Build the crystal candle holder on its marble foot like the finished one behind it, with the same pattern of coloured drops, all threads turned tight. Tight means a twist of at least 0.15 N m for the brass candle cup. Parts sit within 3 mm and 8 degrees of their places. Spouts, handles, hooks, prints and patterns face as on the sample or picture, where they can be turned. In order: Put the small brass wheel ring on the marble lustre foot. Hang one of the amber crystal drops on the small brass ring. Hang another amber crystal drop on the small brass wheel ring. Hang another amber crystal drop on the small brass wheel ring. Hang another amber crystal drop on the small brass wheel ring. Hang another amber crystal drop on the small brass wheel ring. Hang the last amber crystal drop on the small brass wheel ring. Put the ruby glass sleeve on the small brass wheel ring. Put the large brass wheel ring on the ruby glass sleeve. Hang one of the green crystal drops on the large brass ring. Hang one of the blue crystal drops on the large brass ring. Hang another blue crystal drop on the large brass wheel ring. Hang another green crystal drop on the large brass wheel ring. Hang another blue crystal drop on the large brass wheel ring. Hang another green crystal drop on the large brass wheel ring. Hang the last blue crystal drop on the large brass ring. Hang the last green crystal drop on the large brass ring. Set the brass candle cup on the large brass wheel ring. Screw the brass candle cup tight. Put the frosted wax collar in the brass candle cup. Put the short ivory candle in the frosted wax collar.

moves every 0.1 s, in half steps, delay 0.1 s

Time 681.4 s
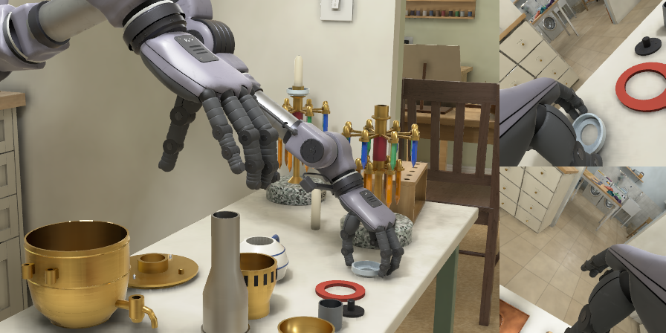C512 R491542444500600500588500453096t515488623i526605624m505606625r484606622l460602603e411515507 L555620590500600500425500566059t515490624i524416625m505415625r489460566l473462560e479523631

Lt500496500i500501500m500505500
Lt500501500m500505500
Lt500497500i500502500m500501500
Lt501492500i500504500m500502500r500500498l500500498
Lt501486499i500506500m500503499r500500497
L500498500m500504499l500500497
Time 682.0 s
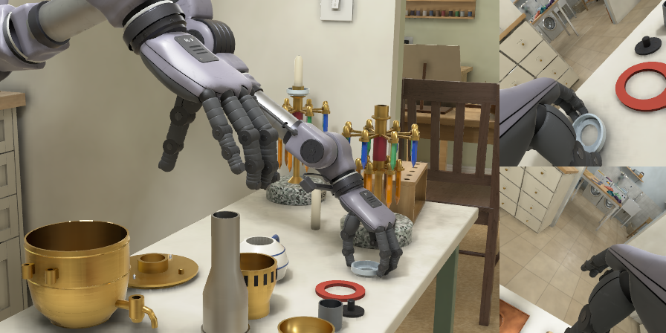C512 R491542445500600500588500453096t515488623i526605624m505606625r484606622l460602603e411515507 L555620591500600500425500566054t515488624i524420625m505419625r489460565l473462559e479523631

L500484500i499507500m500506499r500500497
L500464500i499508499r500500497l500500498
L500434500l500500498
L500410500r500500497l500500498
